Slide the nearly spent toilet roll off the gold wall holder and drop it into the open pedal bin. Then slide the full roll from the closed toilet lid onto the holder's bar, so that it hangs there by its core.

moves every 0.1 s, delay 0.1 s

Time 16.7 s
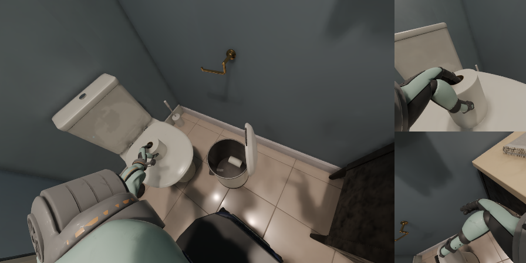C554 R572560273443534575580544541081t513490603i518589604m503590605e613558170 L397639320520585549558530425035t513487605i518437606m504442606e403594209

Lt501480496i500512498m500504498
Lt501482496m500505498
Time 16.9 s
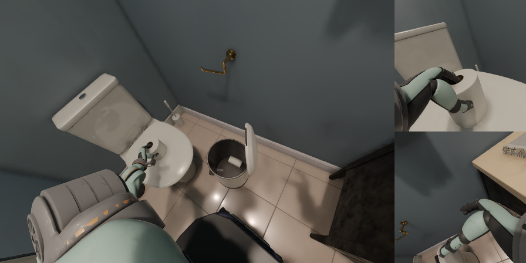C554 R572560273443534575580544541081t513490603i518589604m503590605e613558170 L397640320520585549558530425032t513485604i518439605m504441605e403594208

Lm500507498
Li499511497
hold
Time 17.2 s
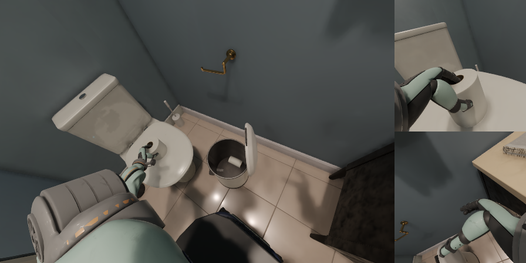C554 R572560273443534575580544541081t513490603i518589604m503590605e613558170 L397640320520585549558530425030t513483604i518440605m504442605e403594209

hold
L499488500501500498500
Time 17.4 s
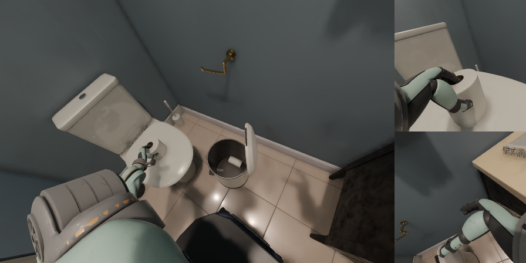C554 R572560273443534575580544541081t513490603i518589604m503590605e613558170 L397640320520585549558530425030t513484604i517440605m504442605e403594209

L499477502501501496500
L501470510500502492500t501482496i500510498
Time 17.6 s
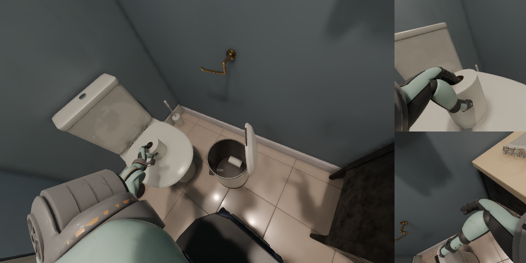C554 R572560272443534575580544541081t513490603i518589604m503590605e613558170 L397638320521584550559530425029t513483604i517441605m504443605e402593208

L505469520499502487500t501480495i500512497m500506498
L509478531500503484500t501478494i500513497
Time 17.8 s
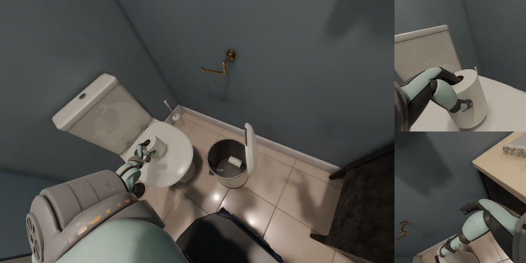C554 R572560273443534575580544541081t513490603i518589604m503590605e613558170 L398631322526583549559526424029t513483604i517441605m504443605e397590210

L510488539500504483500t502477494i500514496m500507498e470493542
L511493542500504482500t502476493i500516496m500509498e473493547
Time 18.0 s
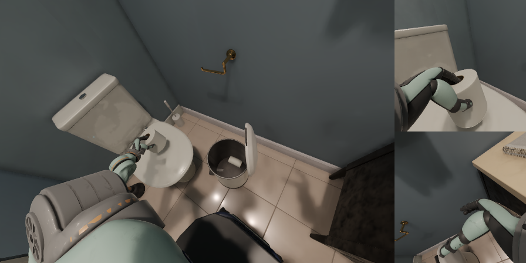C554 R572560273443534575580544541081t513490603i518589604m503590605e613558170 L400627329537579548560519423028t513482604i517441605m503443605e390587217

L512494542500503482500e478493548
L513493542500503482500e483493549
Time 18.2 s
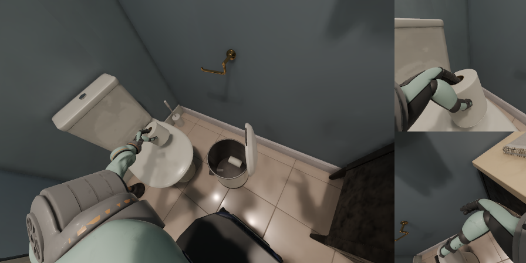C554 R572560273443534575580544541081t513490603i518589604m503590605e613558169 L403625338549574546560510420027t513482604i517441605m503443605e383585227

L513492541500503482500
L514490540500503482500
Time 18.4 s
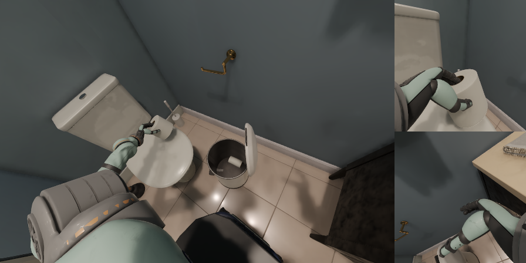C554 R572560273443534575580544541081t513490603i518589604m503590605e613558169 L407624348560566544559501419027t513482604i518442605m503444605e379583238

L515489539500503482500
L516488536500503483500
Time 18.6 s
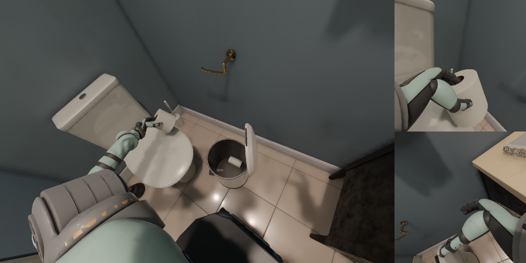C554 R572560273443534575580544541081t513490603i518589604m503590605e613558169 L410622357570557543556492418026t513482604i518442605m503444605e376580248

L518486535500503483500
Re500501502 L517484535500503483500e504428579
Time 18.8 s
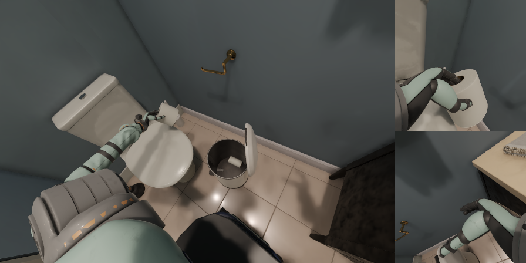C554 R572560273443534575580544541081t513490603i518589604m503590605e613558169 L414620365578547540552485416026t513482604i518442605m503444605e374573260

Re500501502 L516483534500503483500e519444572
Re500500501 L521479533500503483500e525473553
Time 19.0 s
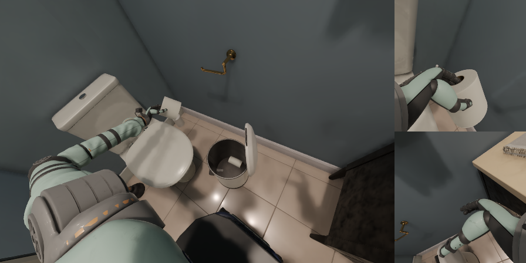C554 R572560272443534575580544541081t513490603i518589604m503590605e613558169 L418617373585536539548478415026t513482604i518442605m503444605e374556277

Re500499500 L523476533500503482500e524489540
L523475531500503482500e523500531
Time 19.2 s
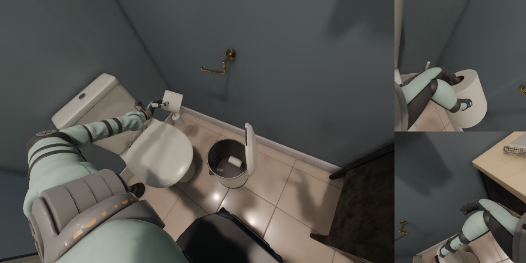C554 R571560272443534575580544541081t513490603i518589604m503590605e613558169 L423612380590525536543471414026t513482604i518442605m503444605e379549289

L523475530500503482500e521507525
L524476530499503483500e520514522
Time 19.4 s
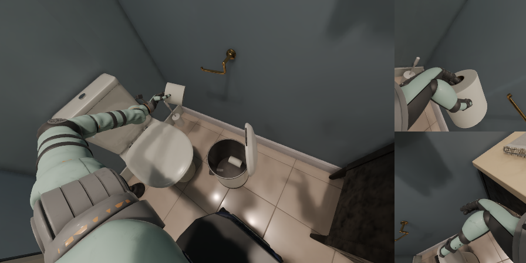C554 R571560272443534575580544541081t513490603i518589604m503590605e613557169 L428607387593512534536466413026t513482604i518442605m503444605e384549296

L525478530499503483500
L526483531500503483500
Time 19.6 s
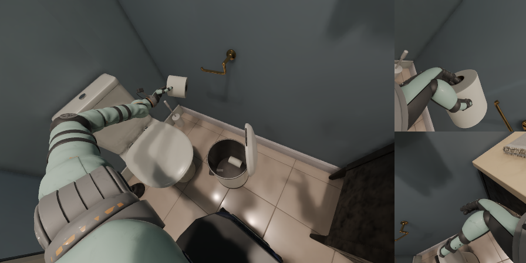C554 R572560272443534575580544541081t513490603i518589604m503590605e613558169 L433602394595499531528461412026t513482604i518442605m503444605e389551301

L528487530500502485500
L526492524500501489500
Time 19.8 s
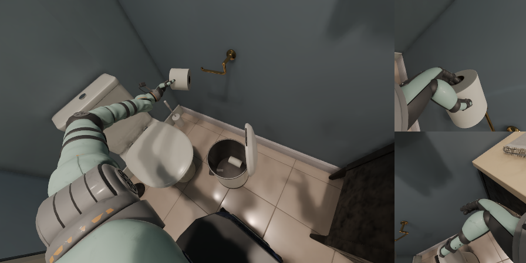C554 R572560272443534575580544541081t513490603i518589604m503590605e613558169 L439598402595487528520457412026t513482604i518442605m503444605e394557306

L520495517500501492500
L511497509
